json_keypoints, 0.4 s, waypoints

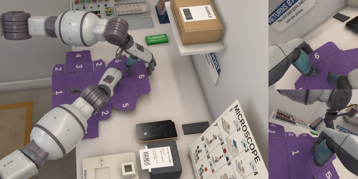R 935 30 57, 19 34 -92, 57 73 39, 0, tips 30 54 100, 26 60 154, 8 55 93. L 1046 89 54, -14 0 -99, -99 1 14, 62, tips 21 -17 153, 30 -99 154, 6 -99 154. Base. Camera 893 -789 1132, 9 59 -81, 99 -15 0
{"right": {"points": [912.3, -11.5, 167.3, 929.3, 22.4, 53.0, 940.6, 36.9, 60.8], "thumb": [30.2, 54.4, 99.8], "index": [25.8, 60.1, 153.8], "middle": [8.2, 54.6, 93.2]}, "left": {"points": [1062.6, 88.8, 172.6, 1005.1, 89.5, 59.6, 1086.3, 89.0, 48.0], "thumb": [21.3, -16.9, 153.2], "index": [29.7, -99.4, 154.4], "middle": [5.9, -99.2, 154.3]}, "base": [0.0, 0.0, 0.000]}

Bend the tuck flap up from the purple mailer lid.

{"right": {"points": [935.7, -11.9, 123.7, 953.8, 21.9, 9.6, 965.2, 36.3, 17.4], "thumb": [30.4, 54.8, 100.4], "index": [25.6, 61.8, 154.4], "middle": [8.2, 54.2, 93.6]}, "left": {"points": [1063.4, 88.9, 158.5, 1005.8, 89.7, 45.5, 1087.0, 89.2, 33.9], "thumb": [21.3, -16.7, 153.2], "index": [29.7, -98.9, 154.4]}, "base": [0.7, 0.1, 0.000]}
